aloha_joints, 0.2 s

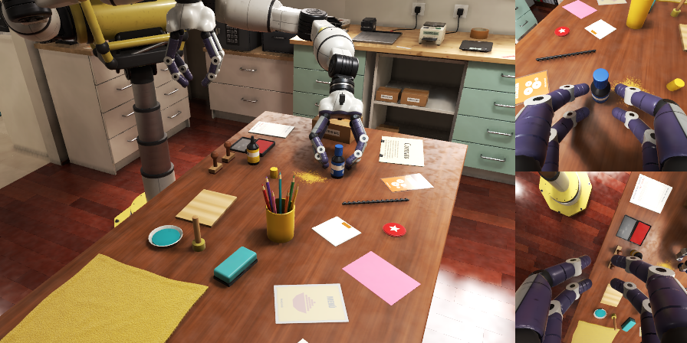R joints 108 12 -89 82 -73 97 -163, 684 3 299, 0 0 -100, 58 81 0, 42, tips 29 -34 234, 29 34 234, -29 34 234, -29 -34 234. L joints 80 42 -87 69 -83 43 -109, 1026 333 42, 52 -44 -73, -65 -76 0, 54, tips 29 41 234, 29 -38 234, -29 -39 233, -29 38 234. Torso joints 541. Camera 1994 -514 739, -76 42 -50, 50 86 -3
[1.400, 0.727, -1.517, 1.207, -1.442, 0.744, -1.903, 0.27, 0.029, 0.041, 0.234, 0.029, -0.038, 0.234, -0.029, -0.039, 0.233, -0.029, 0.038, 0.234, 1.887, 0.211, -1.548, 1.434, -1.277, 1.700, -2.849, 0.21, 0.029, -0.034, 0.234, 0.029, 0.034, 0.234, -0.029, 0.034, 0.234, -0.029, -0.034, 0.234, 0.541]

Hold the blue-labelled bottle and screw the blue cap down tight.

[1.397, 0.722, -1.521, 1.205, -1.452, 0.735, -1.896, 0.19, 0.029, 0.030, 0.234, 0.029, -0.028, 0.235, -0.029, -0.030, 0.234, -0.029, 0.028, 0.235, 1.886, 0.211, -1.548, 1.433, -1.277, 1.699, -2.850, 0.21, 0.029, -0.034, 0.234, 0.029, 0.034, 0.234, -0.029, 0.034, 0.234, -0.029, -0.034, 0.235, 0.541]
